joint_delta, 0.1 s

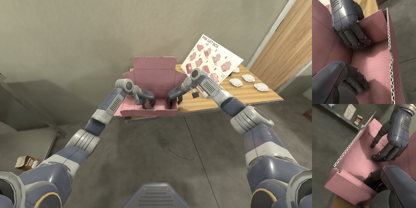R joints 22 69 -70 44 94 -77 -74, 599 -118 798, 0 -5 -100, 4 100 -5, 21, tips 15 32 123, 21 67 125, 4 69 125, -12 68 121, -28 67 109. L joints 16 50 -45 63 56 -71 -39, 592 46 790, 0 0 -100, -48 88 0, 33, tips 14 -22 125, 21 -71 126, 4 -67 126, -12 -67 122, -27 -69 109. Torso joints 506. Base. Head 0 49. Camera 110 0 1365, 66 0 -75, 0 -100 0

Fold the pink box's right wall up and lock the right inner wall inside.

R505503494493523502486482t501510497i499488497m500495499r500498499l500497500 L501492497493497507493485t500495500i500503500m500500500l499500500
